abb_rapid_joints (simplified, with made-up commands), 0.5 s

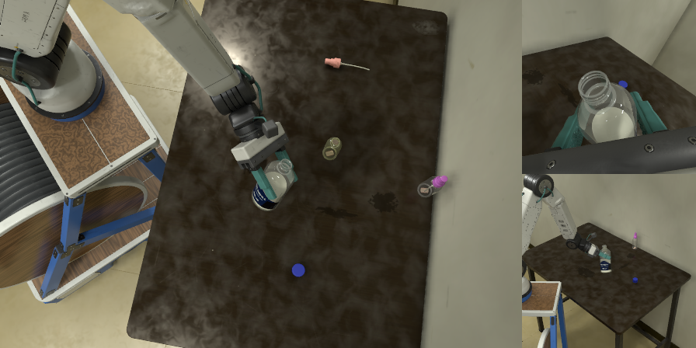R joints 46 27 135 -122 51 -43, 508 -519 139, -5 -89 -46, -91 -14 38, 59. Camera 358 -667 1049, 14 20 -97, 83 -56 0
MoveAbsJ [45.6,26.7,134.5,-122.2,51.1,-43.5], v10, fine, tool0;
g_MoveTo 59.0;

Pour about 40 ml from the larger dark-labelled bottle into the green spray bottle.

MoveAbsJ [37.8,29.5,132.7,-115.2,55.9,-53.1], v150, fine, tool0;
g_MoveTo 54.7;
